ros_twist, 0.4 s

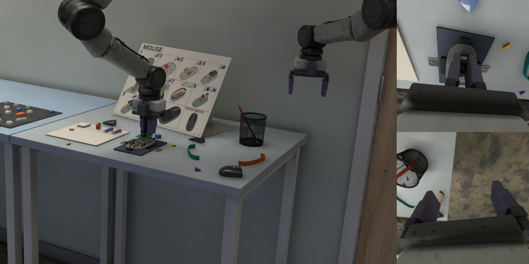R 54 -265 197, 0 0 -100, -43 -90 1, 94. L 197 215 47, 0 0 -100, -74 -67 0, 13. Base. Camera -1479 734 542, 89 -37 -27, -36 -93 6

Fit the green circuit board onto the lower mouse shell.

right_twist: {linear: {x: 0.000, y: 0.000, z: 0.000}, angular: {x: 0.00, y: 0.00, z: 0.00}}
right_gripper: {position: 0.094}
left_twist: {linear: {x: 0.000, y: -0.001, z: -0.004}, angular: {x: 0.00, y: 0.00, z: 0.01}}
left_gripper: {position: 0.000}
cmd_vel: {linear: {x: 0.000, y: 0.000}, angular: {z: 0.000}}
